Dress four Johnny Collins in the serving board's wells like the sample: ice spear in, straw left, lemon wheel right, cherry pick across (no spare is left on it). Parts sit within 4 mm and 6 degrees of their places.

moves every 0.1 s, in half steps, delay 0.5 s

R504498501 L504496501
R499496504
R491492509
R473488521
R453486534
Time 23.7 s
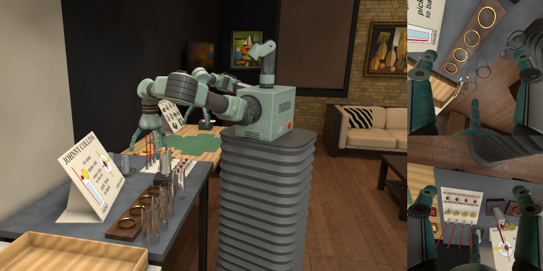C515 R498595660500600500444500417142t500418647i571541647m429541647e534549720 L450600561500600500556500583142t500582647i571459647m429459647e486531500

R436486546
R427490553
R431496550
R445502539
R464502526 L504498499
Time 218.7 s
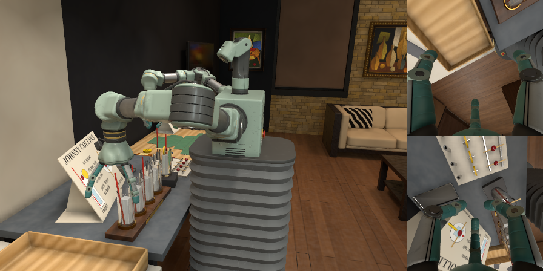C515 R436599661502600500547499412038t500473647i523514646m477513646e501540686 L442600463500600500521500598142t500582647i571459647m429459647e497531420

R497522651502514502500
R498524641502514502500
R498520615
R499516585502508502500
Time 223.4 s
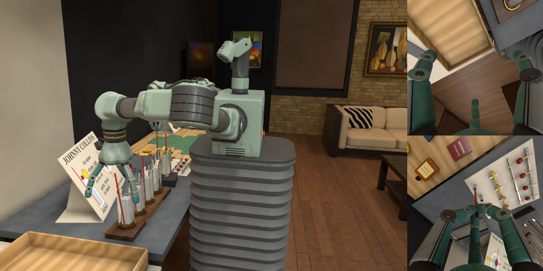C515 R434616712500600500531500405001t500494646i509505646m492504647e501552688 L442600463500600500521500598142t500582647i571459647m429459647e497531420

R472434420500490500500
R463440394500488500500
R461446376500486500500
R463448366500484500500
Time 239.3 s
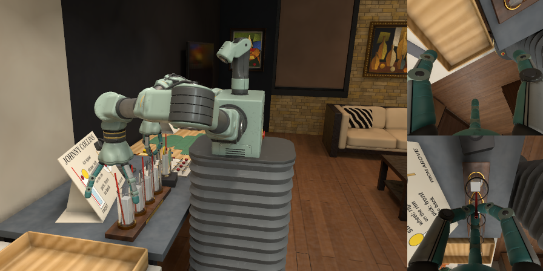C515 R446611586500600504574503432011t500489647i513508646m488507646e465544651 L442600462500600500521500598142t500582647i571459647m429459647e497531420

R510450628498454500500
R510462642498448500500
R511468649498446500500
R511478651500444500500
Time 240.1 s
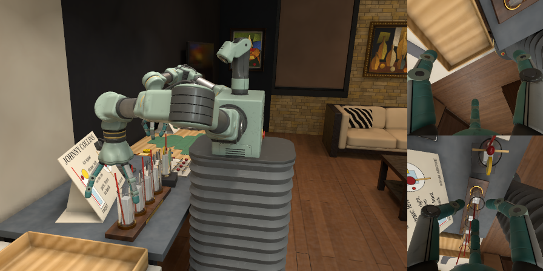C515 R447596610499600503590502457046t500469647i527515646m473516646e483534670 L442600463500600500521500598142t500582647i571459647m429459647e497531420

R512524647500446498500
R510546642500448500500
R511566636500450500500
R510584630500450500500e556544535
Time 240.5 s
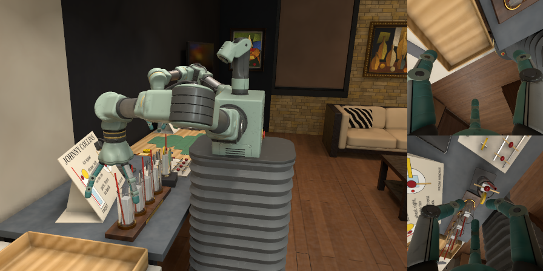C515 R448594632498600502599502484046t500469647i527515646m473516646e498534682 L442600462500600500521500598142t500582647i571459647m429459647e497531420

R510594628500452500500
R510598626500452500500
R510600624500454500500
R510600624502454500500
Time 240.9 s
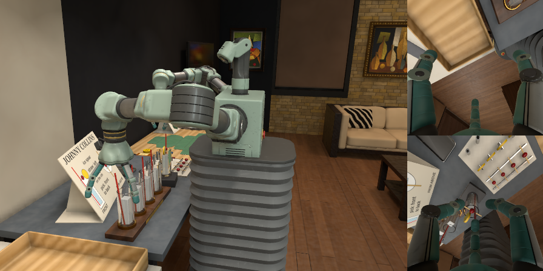C515 R449599653499600501599501511046t500469647i527515646m473516646e510539690 L442600463500600500521500598142t500582647i571459647m429459647e497531420

R510600624502454500500
R510600624502454500500
R510600624502454500500
R511596620502456500500
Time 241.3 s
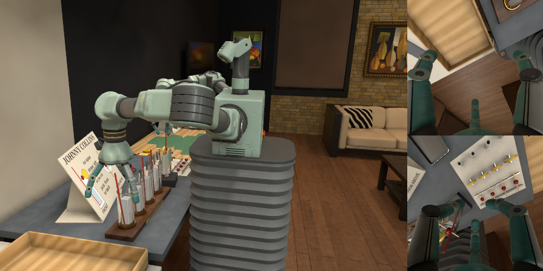C515 R451614672499600500594501535046t500469647i527515646m473516646e518546695 L442600463500600500521500598142t500582647i571459647m429459647e497531420

R510590614502458500500
R508574594502464500500
R507554569500472500500
R505532541
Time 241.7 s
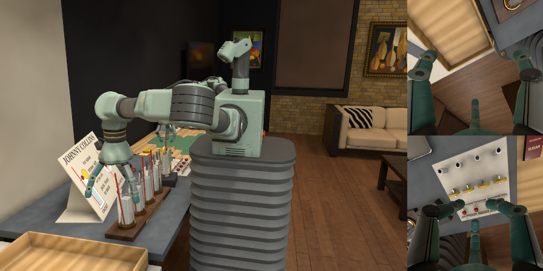C515 R452629691500600500583500556046t500469647i527515646m473516646e520553696 L442600463500600500521500598142t500582647i571459647m429459647e497531420

hold
hold
hold
R502498500502500500500
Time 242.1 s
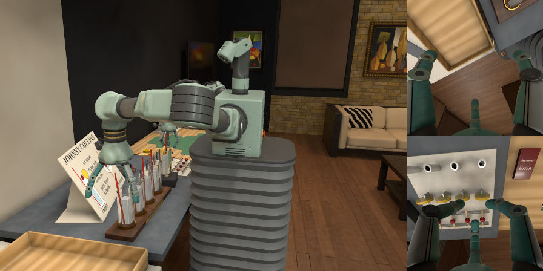C515 R453642706500600500570500572046t500469647i527515646m473516646e519559696 L442600463500600500521500598142t500582647i571459647m429459647e497531420

hold
hold
R502502498t500504500i497498500m503498500
R502508498t500505500i497498501m504498500
R502522496t500505500m504498500
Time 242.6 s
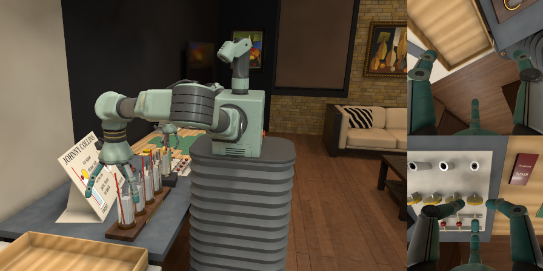C515 R453644709500600500567500574046t500469647i527515646m473516646e518560696 L442600463500600500521500598142t500582647i571459647m429459647e497531420

R502534498t500505500i496498500m504498500
R502542498t500505500i495497500m504498500
R502544498t500505500i495497500m504497500
R502538498t500505500i496497500m504497500
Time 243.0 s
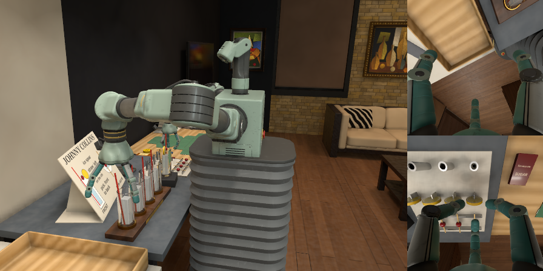C515 R453644709500600500567500574041t500472647i525514646m475514646e518560696 L442600463500600500521500598142t500582647i571459647m429459647e497531420

R502528498t500505500i495497500m504497500
Rt500505500i495497500m504498500
Rt500505500i495498500m504498500
Rt500505500i495497500m504498500
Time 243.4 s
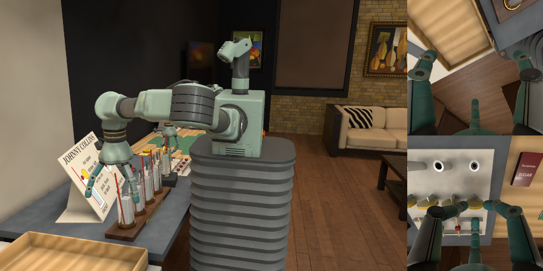C515 R453650709500600500567499574030t500478647i521512647m480512646e516563696 L442600463500600500521500598142t500582647i571459647m429459647e497531420

Rt500505500i495497500m504498500
Rt500505500i495497500m504498500
Rt500505500i495497500m504497500
Rt500501500i495497500m500499500
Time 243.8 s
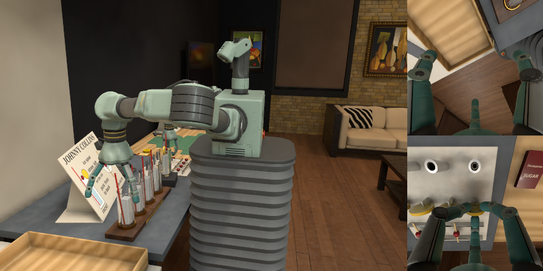C515 R453654709500600500567500574019t500484647i515509647m484509647e516565695 L442600463500600500521500598142t500582647i571459647m429459647e497531420

Ri494497499m500500499
Rt500499499i494497499m500500499
Rt500505498i496498497m507496497
R502498498t500508496i492496494m511494495
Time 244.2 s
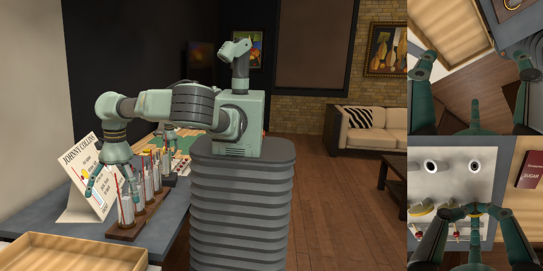C515 R453654709500600500567500574009t500490647i511506647m487508647e516565695 L442600463500600500521500598142t500582647i571459647m429459647e497531420

R502498496t500510495i489495492m514492493
Rt500509496
Ri491497495m513492493
hold
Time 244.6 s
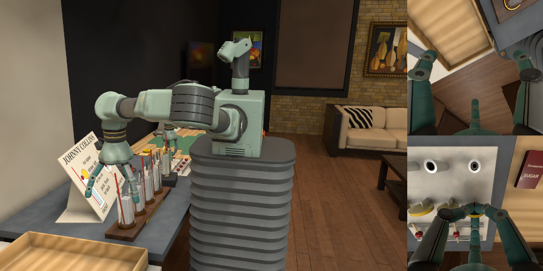C515 R453654709500600500567500574007t500490646i507503647m486508647e516565695 L442600463500600500521500598142t500582647i571459647m429459647e497531420

hold
R502488500i490496494
R502478498m512492494
R502456498
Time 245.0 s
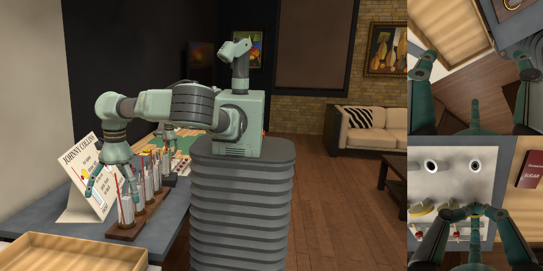C515 R453654708500600500567500574003t500492646i506502645m488507647e516565695 L442600463500600500521500598142t500582647i571459647m429459647e497531420

R503434494m512491493e510466501
R501412478e516458504
R499398458e514452504
R499394429e516450502
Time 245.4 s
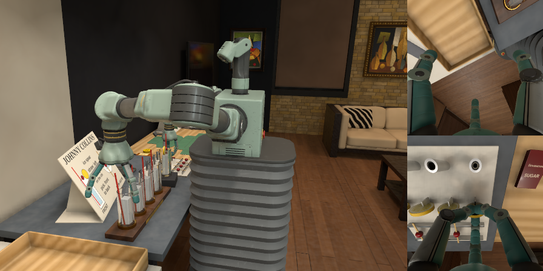C515 R453653708500600500567500574003t500493646i506502645m488508647e516564695 L442600463500600500521500598142t500582647i571459647m429459647e497531420

R500392405e510446499
R498394389e506450497
R499394379e499452494
R498394377498500500500
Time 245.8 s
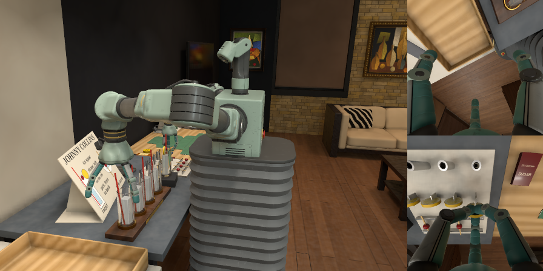C515 R453643706500600501567500574003t500492646i506502645m488507647e519559696 L442600463500600500521500598142t500582647i571459647m429459647e497531420

R498394375
R500394375
R500394375
R500394377
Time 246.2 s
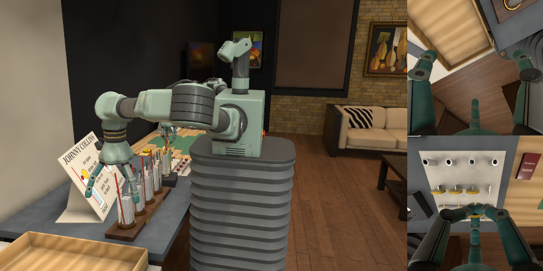C515 R452627692500600501567500574003t500492646i506502645m488507647e521551696 L442600463500600500521500598142t500582647i571459647m429459647e497531420

R500396377
R500396375
R498400373
R499412369e438436450
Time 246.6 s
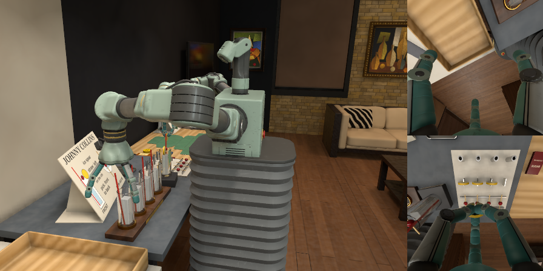C515 R451612673500600500567500574003t500492646i506502645m488507647e519544694 L442600463500600500521500598142t500582647i571459647m429459647e497531420

R499428363
R500452355
R499476349
R499508351
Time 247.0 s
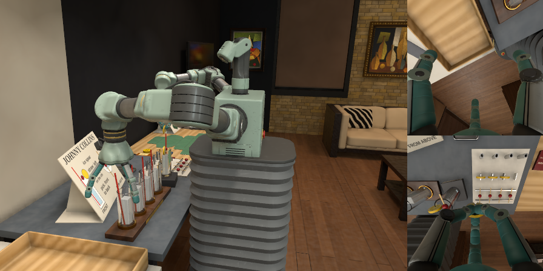C515 R451596654500600500568500574003t500492646i506502645m488507647e512536690 L442600463500600500521500598142t500582647i571459647m429459647e497531420

R498534355
R499562365
R500584375
R499596393
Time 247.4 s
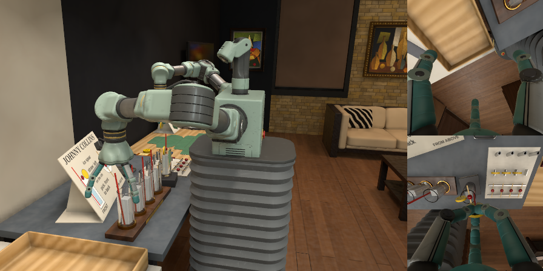C515 R450588633500600500567500574003t500492646i506502645m488507647e501528682 L442600463500600500521500598142t500582647i571459647m429459647e497531420

R501600411
R502586438
R503566462
R504540482
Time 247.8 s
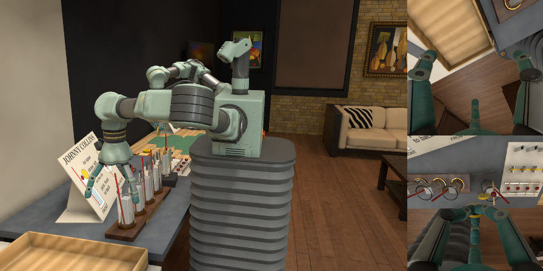C515 R449595612500600501567499574003t500492646i506502645m488507647e486529671 L442600462500600500521500598142t500582647i571459647m429459647e497531420

hold
hold
hold
hold
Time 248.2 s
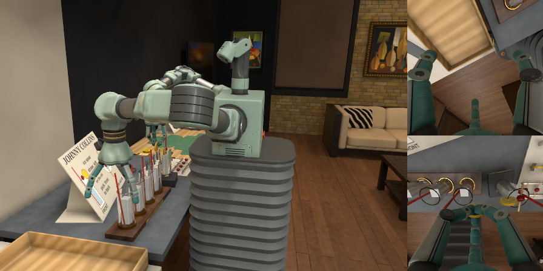C515 R449609600500600500567500574003t500492646i506502645m488507647e476537664 L442600462500600500521500598142t500582647i571459647m429459647e497531420

hold
hold
R501498504
hold
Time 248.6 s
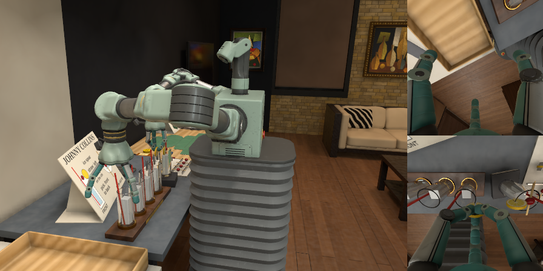C515 R449611599500600500567500574003t500492646i506502645m488507647e475539664 L442600462500600500521500598142t500582647i571459647m429459647e497531420

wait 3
R502504502498502498500
R500510502499504494500
R500520502498506488500
R500528502498506486500
R500534502498506488500
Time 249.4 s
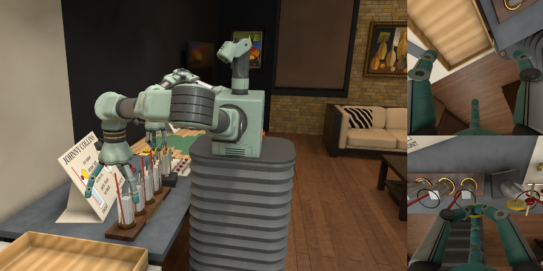C515 R449611600500600500567500574003t500492646i506502645m488507647e475539664 L442600462500600500521500598142t500582647i571459647m429459647e497531420

R502536502
R502534502
R504532502
R504526502
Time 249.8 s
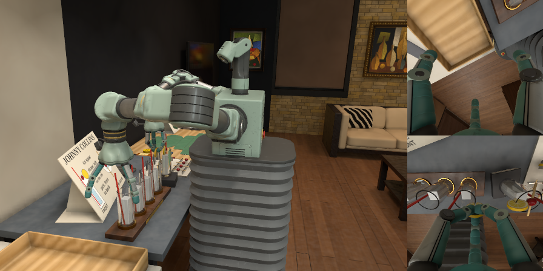C515 R448614600504600499569498572003t500492646i506502645m488507647e474541664 L442600462500600500521500598142t500582647i571459647m429459647e497531420

R504520502
R502514502
hold
R502502502
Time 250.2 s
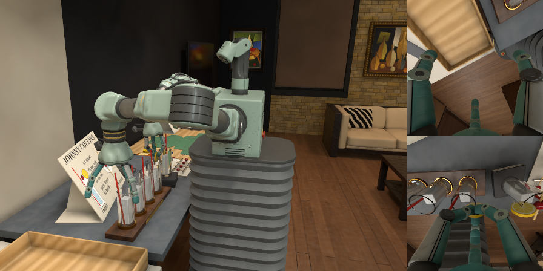C515 R448619600508600498570496571003t500492646i506502645m488507647e473545663 L442600462500600500521500598142t500582647i571459647m429459647e497531420

hold
hold
Rt500504498i495498497m506496497
Rt500500501i499500500m501500500
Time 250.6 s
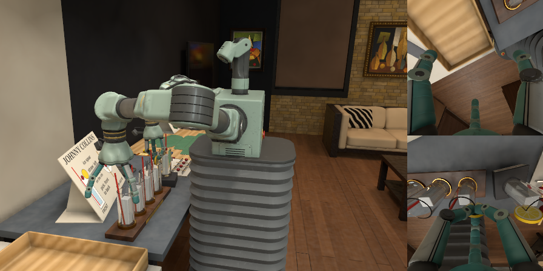C515 R448622600508600498570496571003t500492646i506502645m488507647e473547663 L442600462500600500521500598142t500582647i571459647m429459647e497531420

Rt500498500i501501500m499501500
Rt500497500i503502500m498501500
R504490501t500496499i504503500m497501499
R504480501t500491500i508506500m493503499
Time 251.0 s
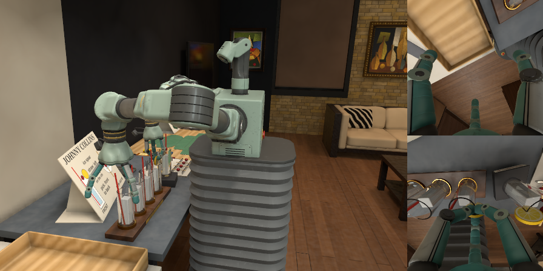C515 R448622600508600498570496571003t500493646i506502645m488507647e473547663 L442600462500600500521500598142t500582647i571459647m429459647e497531420

R502456500t500483500i515510501m487507499
R502434502t500482501i516511501m487507500
R503410510t500487500m492504500
R503394521
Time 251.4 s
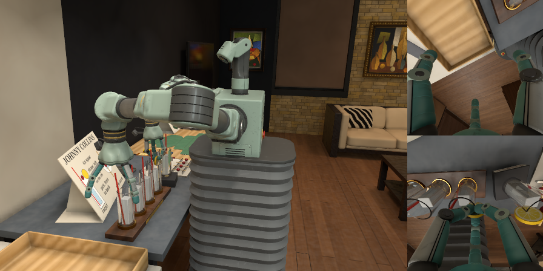C515 R448622600508600498570496571009t500489646i509503645m486509647e473547663 L442600462500600500521500598142t500582647i571459647m429459647e497531420

R504392547
R505398573500498502500
R505414603
R504432624502498502500e585460563
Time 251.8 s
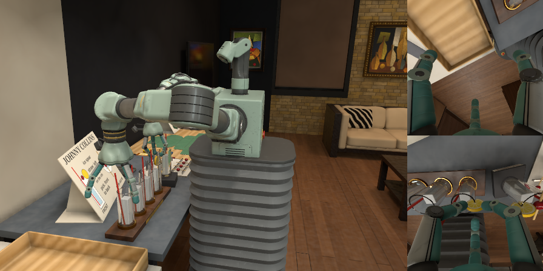C515 R448615600508600498570496571042t500471647i524513646m473515647e474542664 L442600462500600500521500598142t500582647i571459647m429459647e497531420

R504454640502498502500e590474568
R506474646501498504500
R505492650
R505510648501498504500
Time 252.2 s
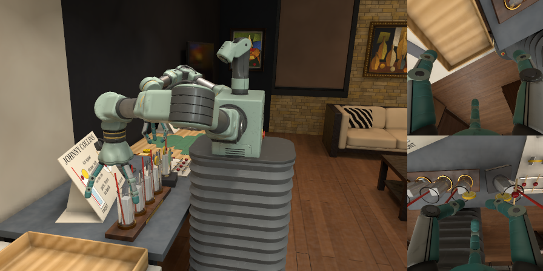C515 R448599609507600498570497571046t500469646i526515646m473515647e482533669 L442600462500600500521500598142t500582647i571459647m429459647e497531420

R506532644
R507554636502498502500
R506576628502498502500
R505592620
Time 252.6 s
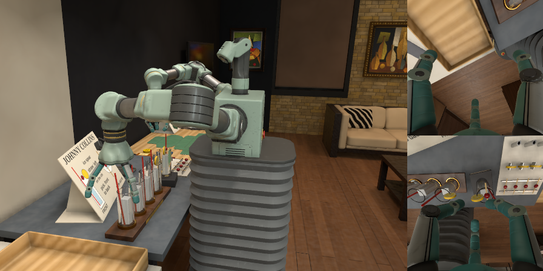C515 R449594629505600498569498572046t500469646i526515646m473515647e496530680 L442600463500600500521500598142t500582647i571459647m429459647e497531420

R504602613501498504500
R506606612
R506606610
R506606612501500504500
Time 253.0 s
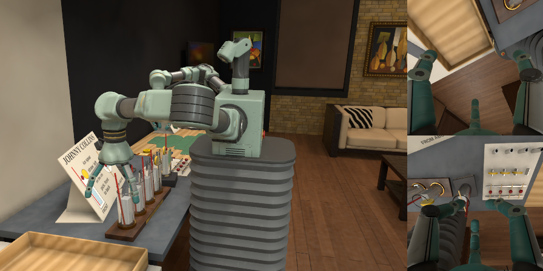C515 R449600650504600499569498573046t500469646i526515646m473515647e507536688 L442600463500600500521500598142t500582647i571459647m429459647e497531420

R504606611
R506606610503498504500
R507602606
R506596599
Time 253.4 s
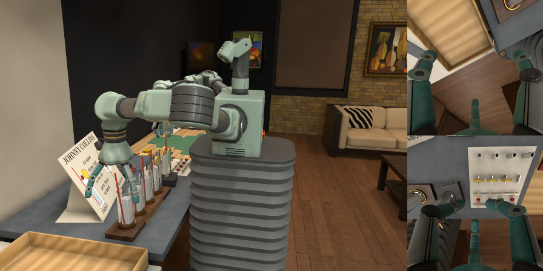C515 R449616667503600499568499573046t500469646i526515646m473515647e513545693 L442600463500600500521500598142t500582647i571459647m429459647e497531420

R504576581
R504556561
R503532537
hold
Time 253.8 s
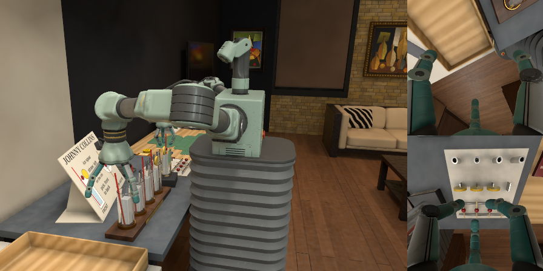C515 R450632683501600499568500574046t500469646i526515646m473515647e516554695 L442600463500600500521500598142t500582647i571459647m429459647e497531420

hold
R502500502500500502500
R502498500
hold
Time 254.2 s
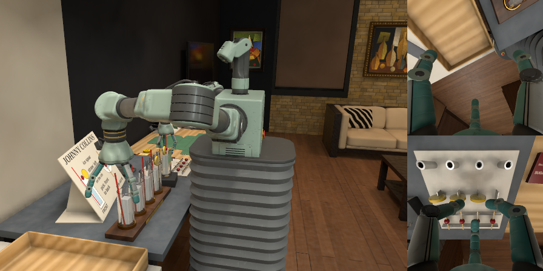C515 R450643694501600500567500574046t500469646i526515646m473515647e516559695 L442600463500600500521500598142t500582647i571459647m429459647e497531420

R502498498t500504500i497498500m504498500
R502502498i496498500
R502510498t500504500i496498500m504498500
R502522498t500504500i496498500m504498500
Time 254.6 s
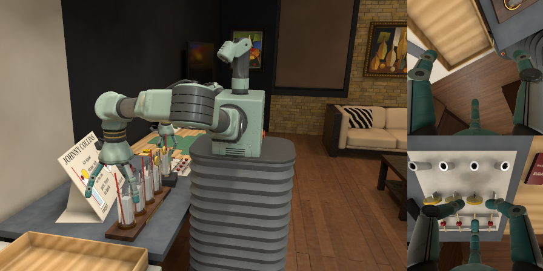C515 R450644695500600500567500574046t500469646i526515646m473515647e516559695 L442600463500600500521500598142t500582647i571459647m429459647e497531420

R502534496t500504500i496498500m504498500e485510494
R502544498t500504500i496498500m504498500
R502546498t500504500i496498500m504498500
R502540498t500504500i496497500m504498500
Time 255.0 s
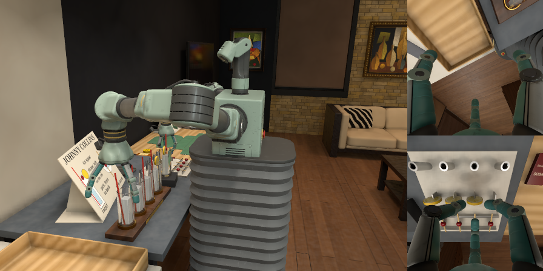C515 R450644695500600500567500574038t500473646i523514646m476514647e516559695 L442600463500600500521500598142t500582647i571459647m429459647e497531420

R502530498t500504500i496497500m504498500
Rt500504500i496497500m504497500
Rt500504500i496498500m504497500
R502500500t500504500i496498500m504497500
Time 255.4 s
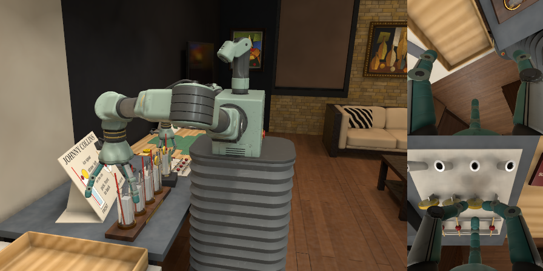C515 R450650695500600500567500574029t500478646i519511646m481511647e514561695 L442600463500600500521500598142t500582647i571459647m429459647e497531420

Rt500504500i496498500m505498500
Rt500504500i496498500m505498500
Rt500504500i495497500m505498500
Rt500505500i499500499m500500499
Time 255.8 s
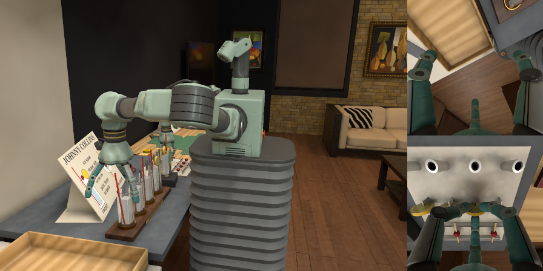C515 R450654695500600500567500574019t500483646i515508647m485509647e513563695 L442600463500600500521500598142t500582647i571459647m429459647e497531420

Rt500502499i496498498m505497497
Rt500504497i492497495m510494494
Rt500506496i489495494m514492492
R502498498
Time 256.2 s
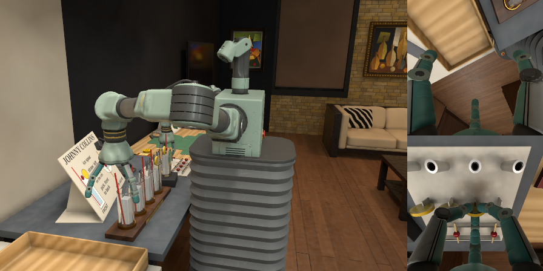C515 R450654695500600500567500574011t500487647i512506647m488507648e513563695 L442600463500600500521500598142t500582647i571459647m429459647e497531420

Rt500506497i491498496
Ri492501497m512493494
hold
Rm511492494
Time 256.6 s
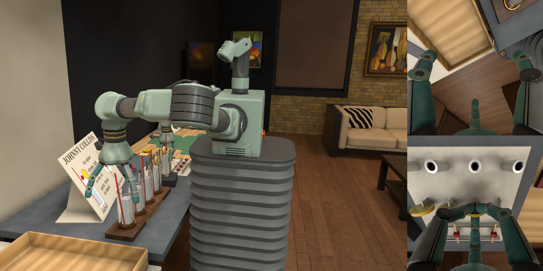C515 R450654695500600500567500574007t500489645i509503645m489507647e513563695 L442600463500600500521500598142t500582647i571459647m429459647e497531420

Ri492502497m512492493
hold
hold
R502488498
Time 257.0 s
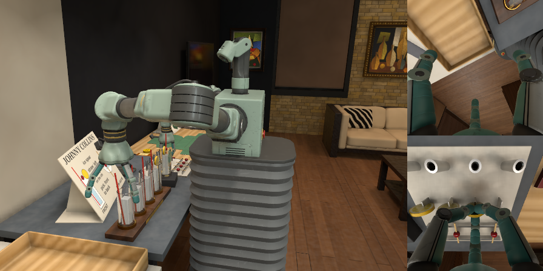C515 R450654695500600500567500574005t500490645i508502644m489507647e513563695 L442600463500600500521500598142t500582647i571459647m429459647e497531420

R502478498i492503498m512491493
R502456498
R503436494
R500414482
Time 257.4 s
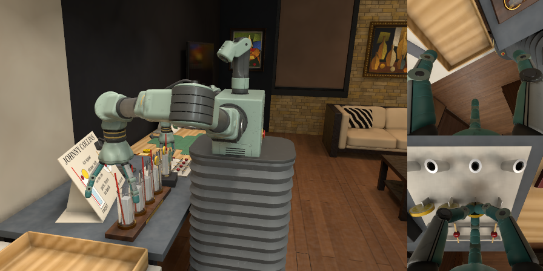C515 R450654695500600500567500574005t500490645i508502644m489506647e513563695 L442600463500600500521500598142t500582647i571459647m429459647e497531420

R500400466i492497495m513493493
R500390439
R498386419
R498384403
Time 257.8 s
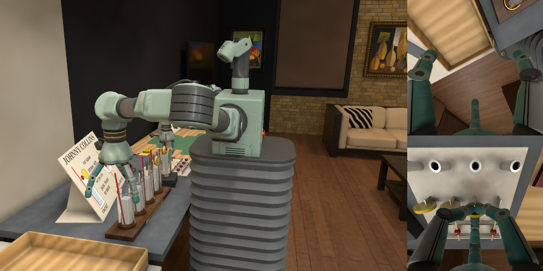C515 R450650695500600500567500574005t500490645i507503645m488506647e515561695 L442600463500600500521500598142t500582647i571459647m429459647e497531420

R497384395
R498384391
R498384391e471438478
R498384389
